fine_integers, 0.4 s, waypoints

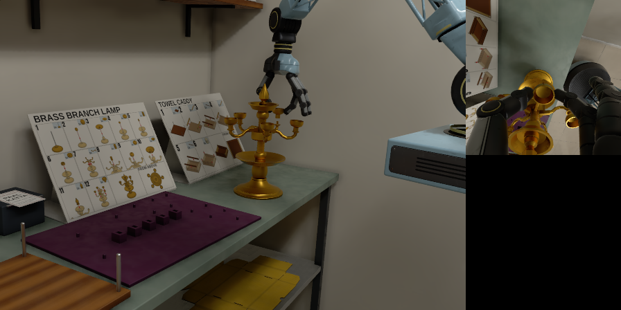R 723 -107 267, -3 5 -100, -92 -40 0, 36, tips 0 -30 176, 30 95 176, 0 29 178, -30 95 176. Camera -275 1194 476, 66 -72 -23, -73 -68 5
72341,-10697,26715,-26028,17092,750,3587,0,-3038,17560,3034,9485,17592,0,2879,17794,-3034,9450,17633

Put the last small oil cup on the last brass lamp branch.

72358,-10679,25694,-26118,16982,639,2148,0,-1611,17166,3034,9492,17586,0,667,17064,-3034,9428,17642
